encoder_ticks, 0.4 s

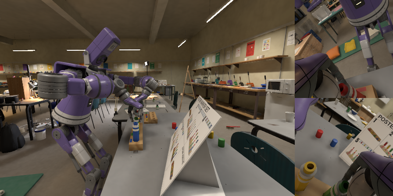R joints 105 68 -87 133 49 -69 65, 454 -193 944, -1 0 -100, 99 13 -1, 15, tips 15 26 124, 16 66 125, 7 44 63, -10 42 56. L joints 110 17 -89 82 121 -84 -87, 422 -36 944, 0 -1 -100, 86 51 0, 15, tips 16 -26 124, 16 -66 126, 6 -45 63, -10 -42 56. Torso joints 424. Base. Camera 642 -903 1181, -17 97 -15, 99 17 -1
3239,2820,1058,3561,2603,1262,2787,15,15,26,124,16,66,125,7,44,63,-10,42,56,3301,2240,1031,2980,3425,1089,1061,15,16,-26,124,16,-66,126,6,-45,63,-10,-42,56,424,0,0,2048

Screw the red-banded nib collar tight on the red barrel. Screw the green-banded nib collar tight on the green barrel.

3223,2722,1073,3571,2544,1012,3097,0,18,42,119,18,49,120,7,45,63,-10,43,56,3312,2138,1014,2873,3417,924,826,0,17,-43,119,18,-49,120,6,-44,63,-10,-41,57,425,0,0,2048
